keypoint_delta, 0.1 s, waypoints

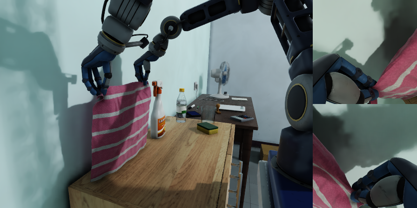R -51 75 711, 0 100 0, -91 0 41, 0, tips 13 32 105, 19 41 105, 4 42 106, -11 38 102. L -148 74 492, 0 100 0, 91 0 -40, 0, tips 11 -30 104, 18 -38 104, 4 -39 105, -11 -38 102. Camera 352, 0 22 98, 100 0 0

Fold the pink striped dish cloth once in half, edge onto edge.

R550539478500500499500500500t503526488i497487494m500492496r500500500 L548540476502499501502499501t504480491i497512495m500507496r500499501
